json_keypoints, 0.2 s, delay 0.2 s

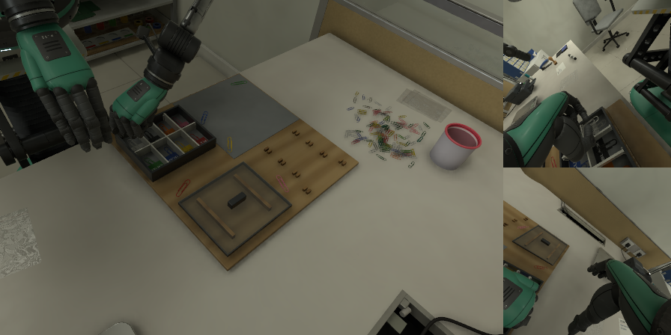R 430 9 207, 0 0 -100, 100 0 0, 96, tips 15 -12 123, 21 106 124, 4 106 125, -13 107 122, -28 104 102. L 360 108 54, 0 -3 -100, -3 100 -3, 1, tips 18 -34 107, 19 -55 109, 7 -45 63, -11 -43 56, -22 -42 51. Camera 892 -104 609, -43 49 -75, 64 76 13
{"right": {"points": [430.4, 8.9, 327.1, 372.4, 8.9, 207.2, 488.4, 8.8, 207.1], "thumb": [14.9, -12.0, 123.1], "index": [21.1, 105.6, 124.2], "middle": [3.9, 106.3, 125.3], "ring": [-12.6, 106.7, 121.6], "little": [-28.2, 104.3, 102.2]}, "left": {"points": [360.1, 111.8, 173.5, 359.6, 118.8, 53.2, 360.3, 97.6, 53.8], "thumb": [18.0, -33.9, 106.6], "index": [18.6, -55.2, 108.6], "middle": [6.6, -45.1, 62.8], "ring": [-10.6, -42.6, 55.8], "little": [-22.2, -42.4, 51.0]}}

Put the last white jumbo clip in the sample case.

{"right": {"points": [430.5, 9.2, 327.1, 372.5, 9.3, 207.2, 488.5, 9.3, 207.1]}, "left": {"points": [359.1, 108.7, 157.5, 358.6, 114.2, 37.2, 359.5, 94.3, 38.0], "thumb": [18.0, -39.7, 103.1], "index": [19.8, -48.3, 104.9], "middle": [6.6, -44.4, 62.5], "ring": [-10.8, -42.9, 55.6], "little": [-21.5, -41.6, 51.7]}}
